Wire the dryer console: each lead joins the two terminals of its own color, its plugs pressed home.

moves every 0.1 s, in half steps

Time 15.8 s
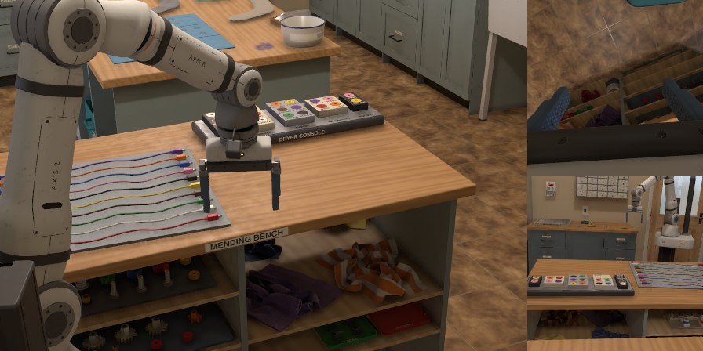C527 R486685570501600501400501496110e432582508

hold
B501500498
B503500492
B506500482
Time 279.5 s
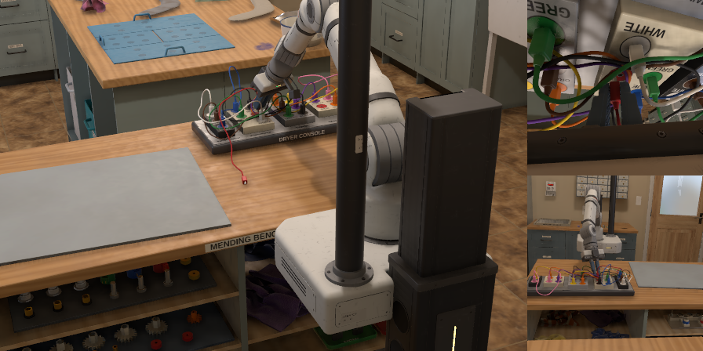C527 R490725800462582543425500434011e534629697

R495500496
R491500492
R488498491
R488498491
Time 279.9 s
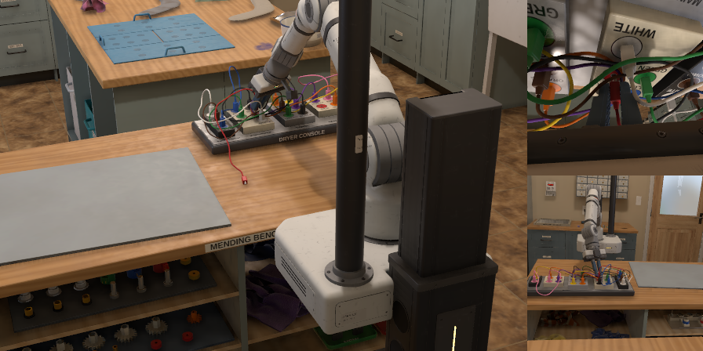C527 R488724798462582543425500434011e533629697

R488500491
R491500492
R499498498
R506498503
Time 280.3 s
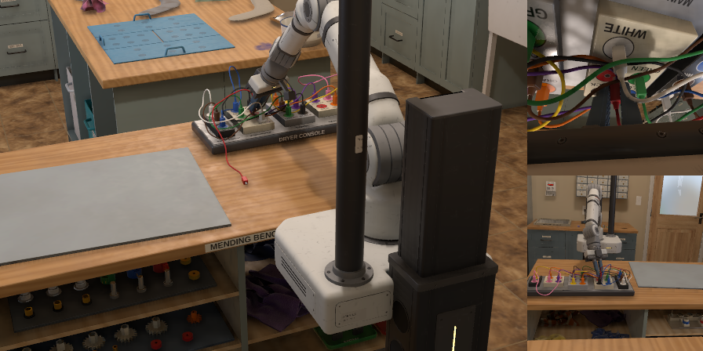C527 R487724797462582543425500434011e532628696

R508500507
R508500507
hold
R504500502
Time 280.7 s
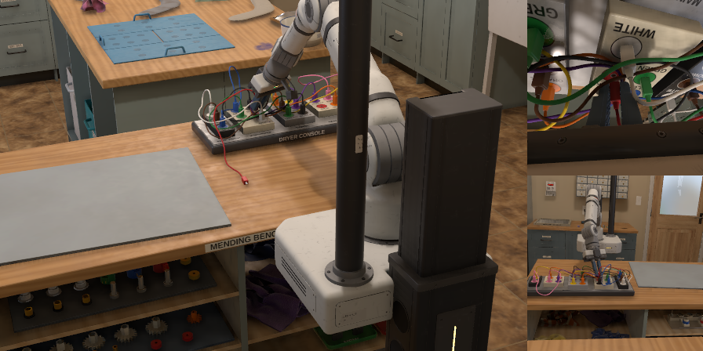C527 R488725799462582543425500434011e533629697

R503504501
R500510500
R500516500
R499520498
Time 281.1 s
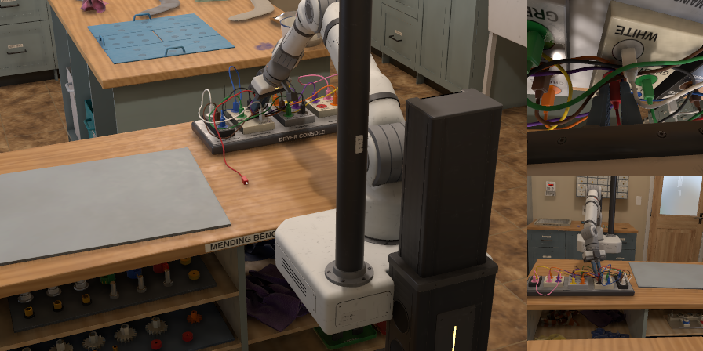C527 R488726799462581544425500434011e533629697

R501528497
R500538500
R500544500
R500548500
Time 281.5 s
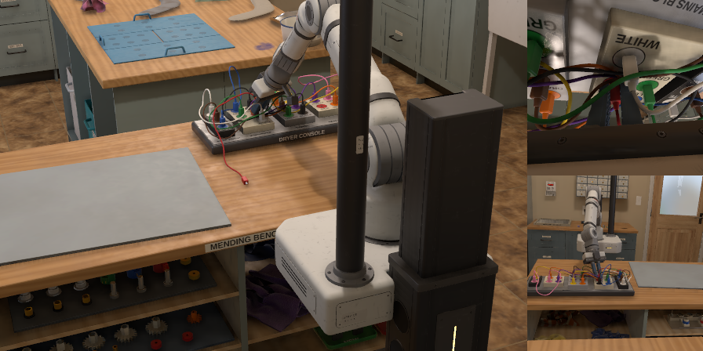C527 R488728799461581544425500434011e533631698

R500544500
R500542500
R500532500
R500520500
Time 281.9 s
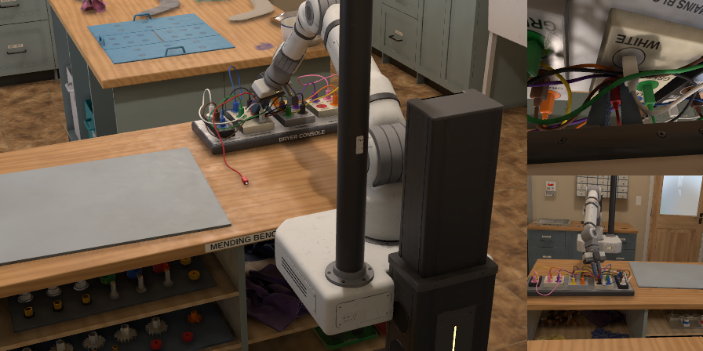C527 R488728799461581544425500434011e533631698

R500510500
R500502500
R500500500
hold
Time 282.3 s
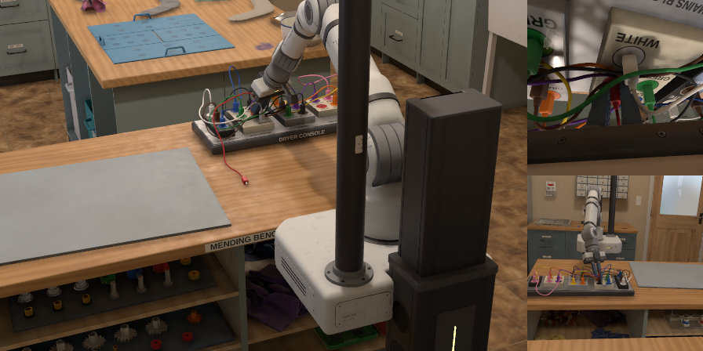C527 R488728799462582543425500434011e533630698

hold
R500500500499502498515
hold
R500500500500500500500
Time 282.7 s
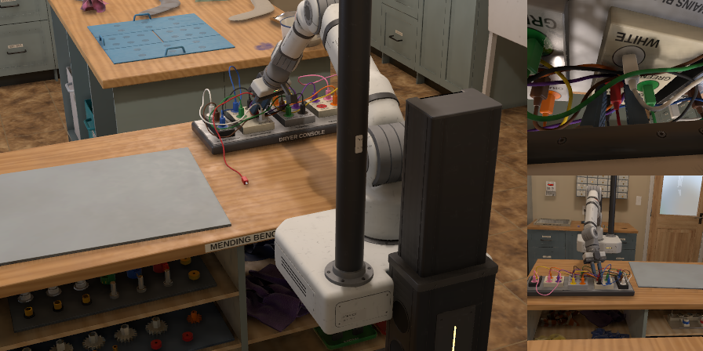C527 R488728799463582543425500434024e532630698

hold
hold
hold
R501496497
R503488494
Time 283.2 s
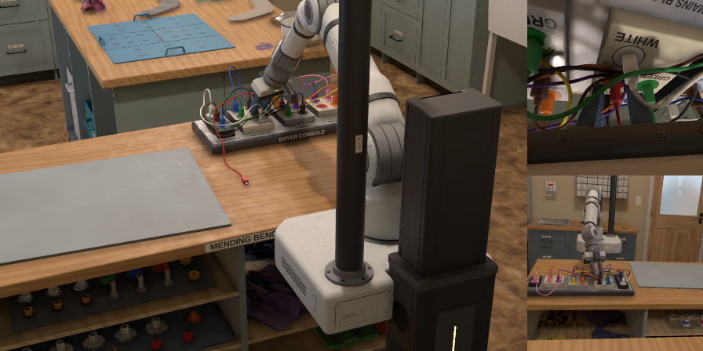C527 R488727798462582543425500434026e532630698

R507474489
R510460485499500498500
R514444476495502496500
R515430466491504492500
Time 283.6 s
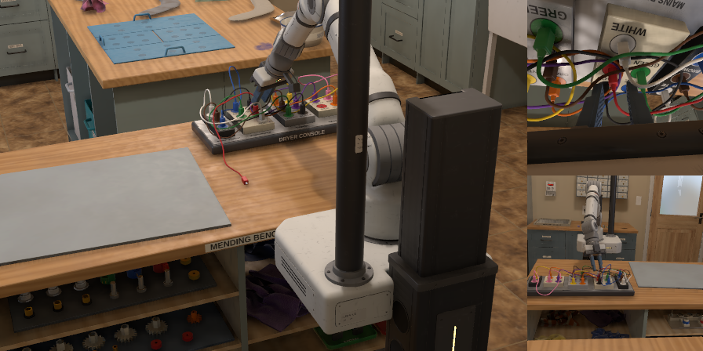C527 R491717794464584542424500435026e534623693

R511426450483506487500
R503434432475508480500
R493452414464512472500
R482472400456514467500
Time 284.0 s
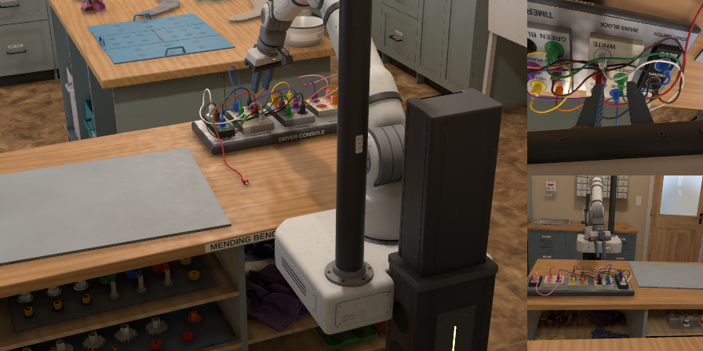C527 R491705778481595524420499440026e532613685

R473488389452516465500
R469496382450516464500
R468502383446516466500
R466512388445518469500
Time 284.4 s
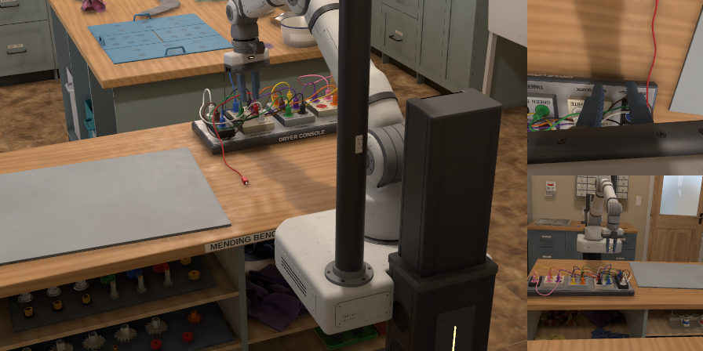C527 R484704753507599488413500451026e522615682

R470528399445516472500
R474544414446516473500
R481562430448514477500
R484578444449514479500
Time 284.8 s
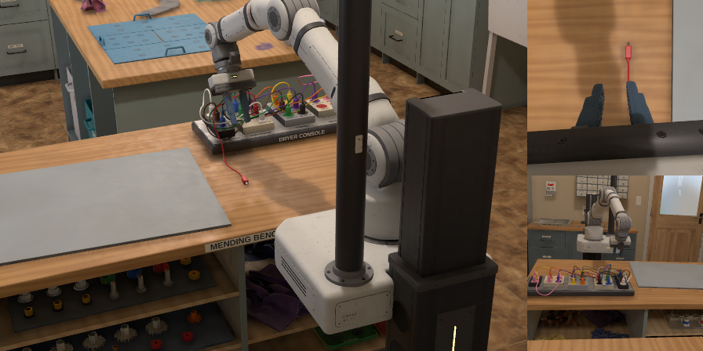C527 R479715736521584450408500461026e512630689

R489580453452514481500
R492574461457512485500
R494556469467510491500
R495538480478506494500
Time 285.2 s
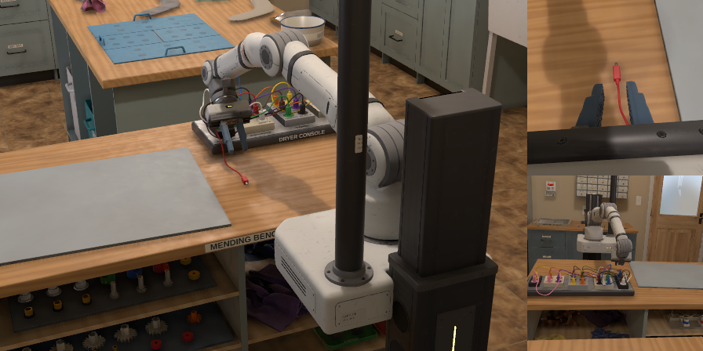C527 R477729729524564427405500469026e507654697

R498520488488504495500
hold
hold
hold
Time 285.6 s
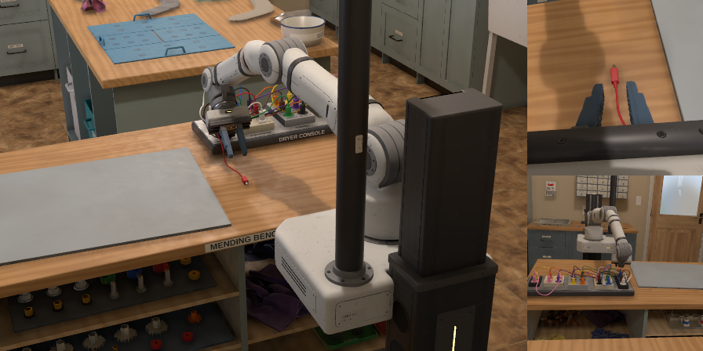C527 R477731728524561425404500470026e507659698

R504508491498500501500
R507518480
R512530465496498500500
R516538456495498499500
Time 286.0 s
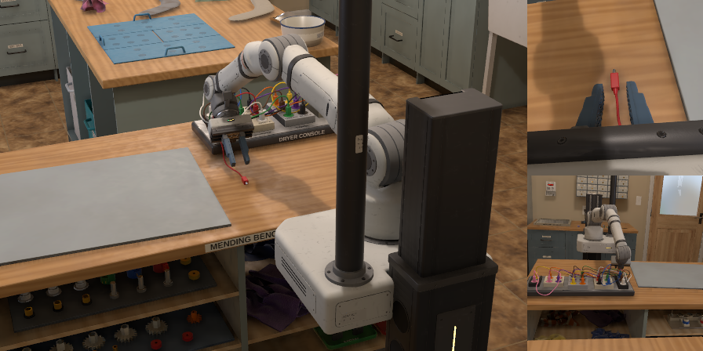C527 R479736722524559423405500470026e507657697

R514540460495498499500
R512534468
R507524480
R503514489
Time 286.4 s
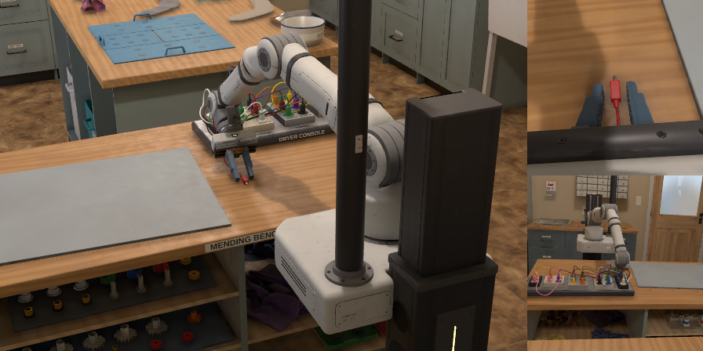C527 R481742716525558422405499469026e506655697

hold
hold
R499504498500500500474
hold
hold
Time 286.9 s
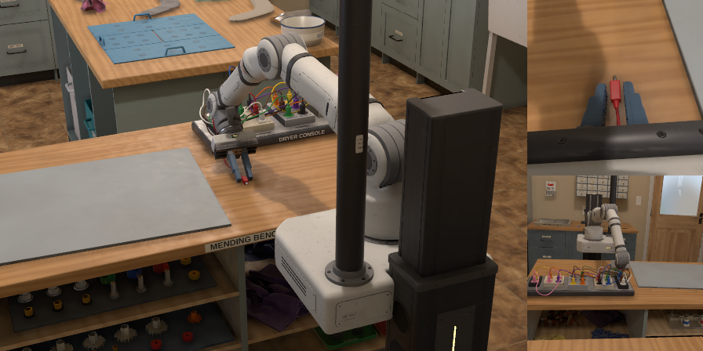C527 R481743716525558422405500469015e506656697

hold
hold
hold
R499502498
R500494500501500502500
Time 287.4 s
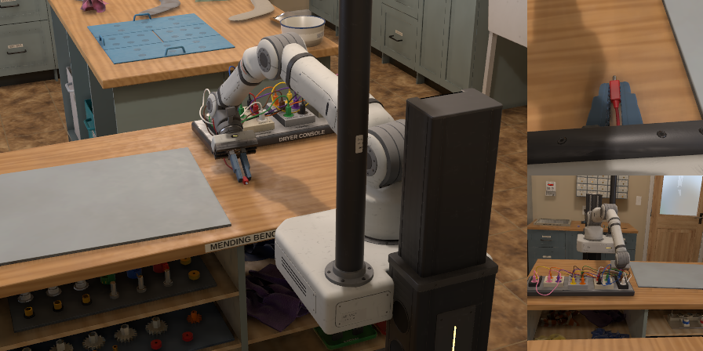C527 R481743716525558422405499469011e506656697

R501480502504498502500
R505456509509498504500
R509434516520496507500
R516412523532492512500
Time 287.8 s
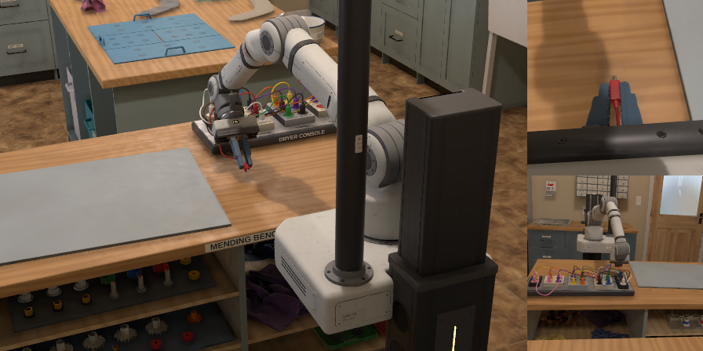C527 R483732719524567430406499466011e508645694

R522396531541488516500
R528390537548486519500
R532392544551486521500
R538406554551486524500
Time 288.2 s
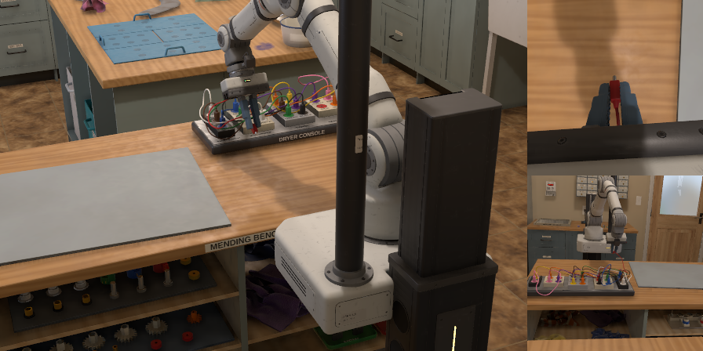C527 R489709728517591461410499457011e518616681

R546426564548486523500
R554454579545486523500
R562474593541488523500
R567488602538490522500
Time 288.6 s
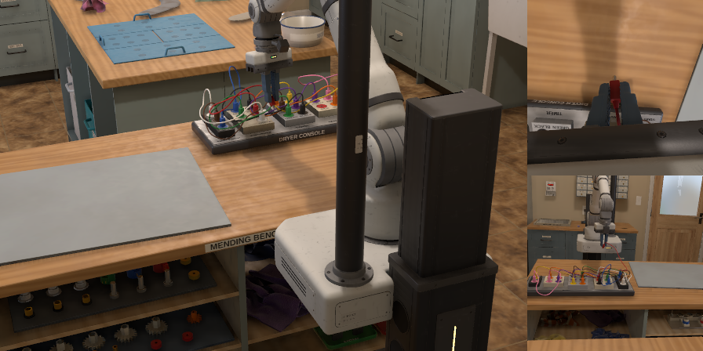C527 R501699746503600494415499448011e531602672

R571494605538490522500
R572496606537488525500
R572500606537488525500
R572502606535490526500
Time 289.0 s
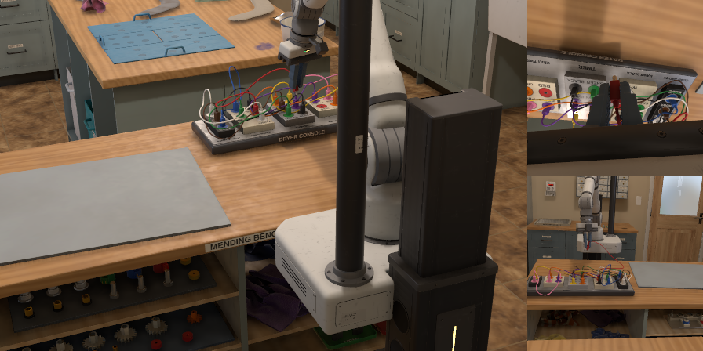C527 R517698769484597520420499440011e542601675

R571504605534490527500
R568510599530490524500
R562520593526492522500
R550526580522494518500
